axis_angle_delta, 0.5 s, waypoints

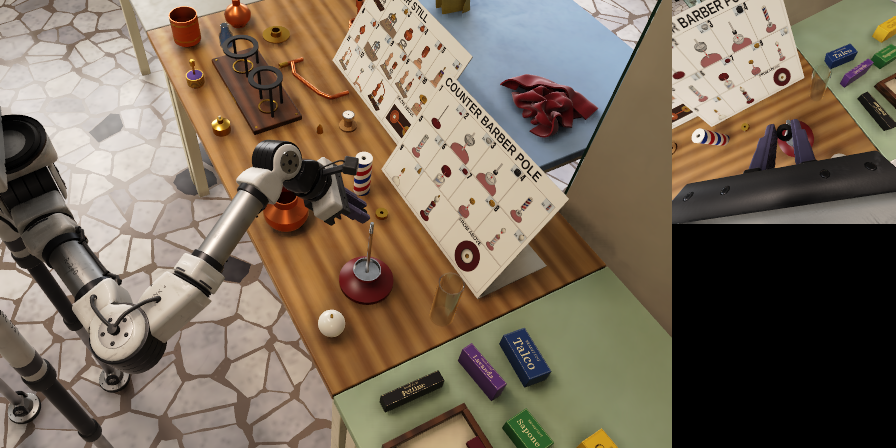R 795 -183 254, 66 -12 -74, -18 -98 0, 21. Base. Camera 480 -841 1180, 22 56 -80, 94 -35 2

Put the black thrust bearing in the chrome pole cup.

position: 1.9 -0.9 -1.8; gripper: 0.0
base: 0.0 0.0 0.0
